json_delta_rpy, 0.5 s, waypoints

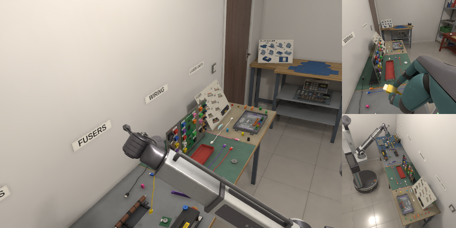R 645 -101 1329, 52 -38 -77, -59 -81 0, 0, tips 17 29 122, 19 55 121, 7 33 71, -8 29 64, -17 31 57. Base. Camera 210 685 1964, 34 -81 -47, -93 -35 -6

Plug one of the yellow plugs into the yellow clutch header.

{"arm": {"position": {"x": -29.9, "y": -87.0, "z": 17.5}, "rotation": {"roll": -0.3, "pitch": -0.1, "yaw": -6.8}, "thumb": {"thumb_x": 2.3, "thumb_y": 17.0, "thumb_z": -6.0}, "index": {"index_x": 0.5, "index_y": -16.5, "index_z": -7.1}, "middle": {"middle_x": 0.0, "middle_y": 0.0, "middle_z": -0.6}, "ring": {"ring_x": -0.6, "ring_y": -0.7, "ring_z": -1.9}, "little": {"little_x": 0.7, "little_y": 0.1, "little_z": 1.2}}}
